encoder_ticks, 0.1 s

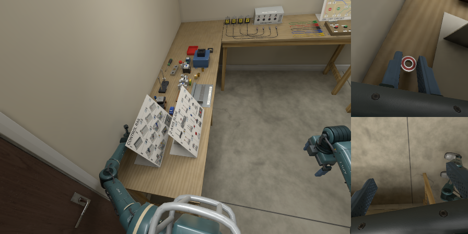R joints 115 47 -101 68 -79 103 93, 537 -363 1113, 2 -3 -100, -95 -30 0, 110. L joints 71 67 -97 49 -76 15 -4, 592 667 863, 75 24 -62, 31 -95 0, 24. Torso joints 380. Base. Camera 51 -40 1912, 55 34 -76, 35 -92 -16
3362,2584,893,2827,1151,3220,3107,110,2857,2809,945,2611,1183,2219,2007,24,380,0,0,2048

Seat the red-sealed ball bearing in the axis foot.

3362,2584,893,2827,1151,3220,3107,110,2859,2812,942,2616,1178,2218,2012,1,380,0,0,2048
